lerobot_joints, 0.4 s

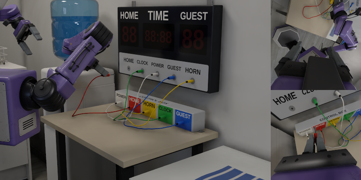R joints 142 29 48 101 51 104 73, 584 -249 1012, 51 -57 -64, -74 -67 1, 12. L joints 156 21 35 78 46 -103 42, 464 60 1150, -22 -67 -71, -19 -69 70, 94. Torso joints 601. Camera -1030 -910 1305, 93 29 -21, 30 -95 0
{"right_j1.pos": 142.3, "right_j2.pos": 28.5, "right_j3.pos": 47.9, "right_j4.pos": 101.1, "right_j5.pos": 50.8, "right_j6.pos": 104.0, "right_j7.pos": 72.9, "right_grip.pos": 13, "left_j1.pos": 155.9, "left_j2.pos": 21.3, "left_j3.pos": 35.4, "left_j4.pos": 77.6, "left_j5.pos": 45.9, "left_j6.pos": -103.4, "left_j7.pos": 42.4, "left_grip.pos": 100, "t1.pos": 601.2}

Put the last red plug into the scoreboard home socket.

{"right_j1.pos": 131.3, "right_j2.pos": 27.1, "right_j3.pos": 51.8, "right_j4.pos": 80.4, "right_j5.pos": 52.3, "right_j6.pos": 87.6, "right_j7.pos": 60.0, "right_grip.pos": 0, "left_j1.pos": 155.8, "left_j2.pos": 21.3, "left_j3.pos": 35.4, "left_j4.pos": 77.6, "left_j5.pos": 45.9, "left_j6.pos": -103.5, "left_j7.pos": 42.4, "left_grip.pos": 100, "t1.pos": 601.3}
